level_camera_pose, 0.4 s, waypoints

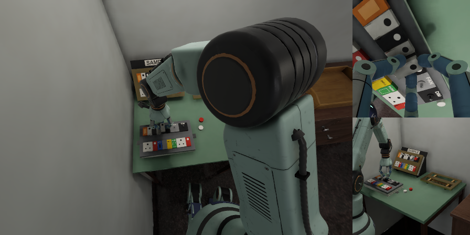R -69 599 303, 2 100 -8, 79 3 62, 21, tips 0 -17 146, 16 10 146, -17 10 146. Base. Camera 666, 0 87 50, 100 0 0
R483650326502600492579503562021t500500500i500500500m500500500 B500500500

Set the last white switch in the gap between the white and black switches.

R483651325501600502579498562007t500514494i485491492m517488490
